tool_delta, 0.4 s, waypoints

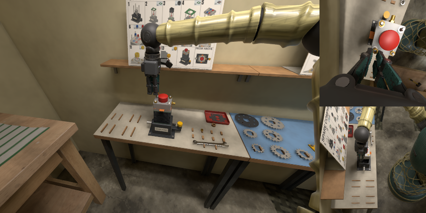R -32 274 533, -1 100 0, -23 0 -97, 12. Camera 509, 0 57 82, 100 0 0

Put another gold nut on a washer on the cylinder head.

R500500512500500501488
